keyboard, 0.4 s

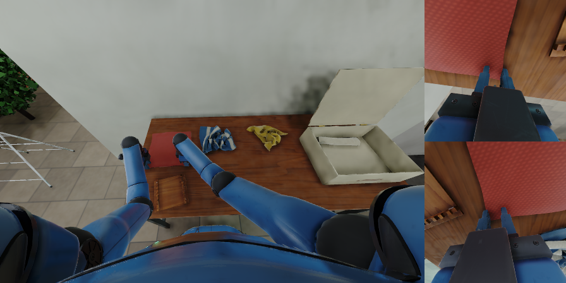R -158 784 423, 0 100 0, -5 0 100, 27. L -399 785 403, 0 100 0, 4 0 -100, 27. Base. Camera 803, 0 80 60, 100 0 0

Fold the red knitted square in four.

R> f3 L> f3
